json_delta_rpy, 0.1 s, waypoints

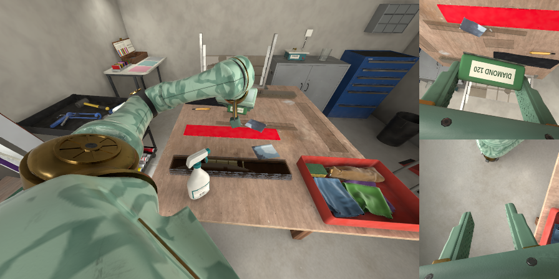R 460 -200 365, -31 -1 -95, 35 93 -12, 41. L 478 353 400, 62 35 -70, -50 87 -1, 68. Base. Head 50 42. Camera 103 65 655, 48 57 -67, 77 -64 0

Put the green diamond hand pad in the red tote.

{"right": {"position": {"x": -0.7, "y": -0.1, "z": 0.6}, "rotation": {"roll": 0.3, "pitch": 0.6, "yaw": 0.0}}, "left": {"position": {"x": 0.0, "y": -1.1, "z": 0.2}, "grip": 0.58}, "base": {"forward": 57.8, "left": -84.8, "turn_left": 2.3}, "head": {"pan": -0.5, "tilt": 0.1}}
